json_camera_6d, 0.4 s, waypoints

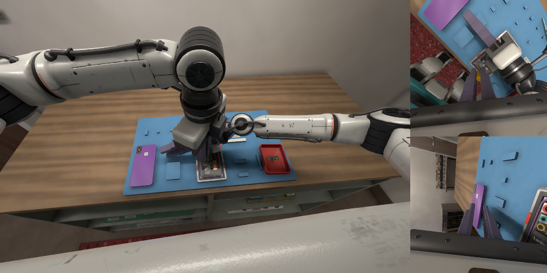R -126 50 518, -90 32 32, 44 49 75, 20. L -7 50 415, 0 58 82, 47 -72 51, 10. Base. Head -8 54. Camera 505, 0 -58 -81
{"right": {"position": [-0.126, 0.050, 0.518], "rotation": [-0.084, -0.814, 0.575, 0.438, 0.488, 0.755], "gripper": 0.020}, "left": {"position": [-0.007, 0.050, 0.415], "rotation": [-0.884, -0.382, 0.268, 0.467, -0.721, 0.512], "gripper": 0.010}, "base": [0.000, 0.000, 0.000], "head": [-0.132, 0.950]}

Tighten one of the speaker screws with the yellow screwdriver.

{"right": {"position": [-0.126, 0.049, 0.518], "rotation": [-0.084, -0.814, 0.575, 0.438, 0.488, 0.755], "gripper": 0.020}, "left": {"position": [-0.007, 0.053, 0.418], "rotation": [-0.885, -0.380, 0.268, 0.465, -0.722, 0.513], "gripper": 0.000}, "base": [0.000, 0.000, 0.000], "head": [-0.134, 0.949]}
